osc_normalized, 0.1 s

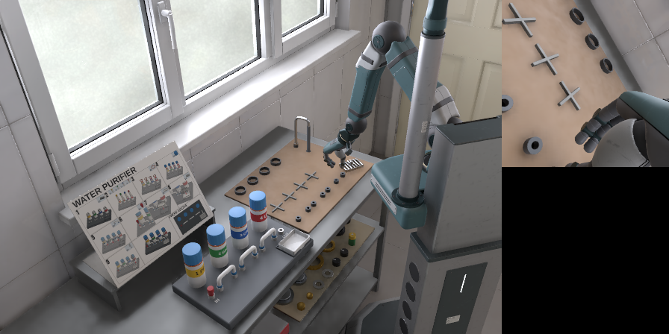R 449 186 71, 4 -26 -96, 69 71 -16, 25, tips 15 27 125, 21 67 126, 4 66 125. Base. Camera -1021 770 1166, 81 -13 -57, -20 -98 -6

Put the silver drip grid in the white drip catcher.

[0.070, -0.096, -0.004, 0.079, -0.009, -0.184, 0.48, 0.000, 0.000, 0.000, 0.000, 0.000, 0.000, 0.000, 0.000, 0.000, 0.000, 0.000, 0.000]
